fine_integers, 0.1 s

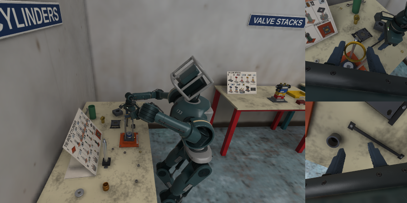R 438 -381 82, 0 0 -100, 70 -71 0, 52. L 434 -163 247, 60 -59 -54, -70 -71 0, 49. Base. Camera 395 924 967, -11 -87 -48, -99 9 5
43791,-38094,8220,29071,11868,3,5223,43394,-16332,24732,22881,-9368,12541,4901,0,0,0

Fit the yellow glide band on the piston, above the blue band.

43768,-38119,8218,29075,11869,3,5223,43306,-16284,23331,22866,-9366,12555,4673,0,-4,0
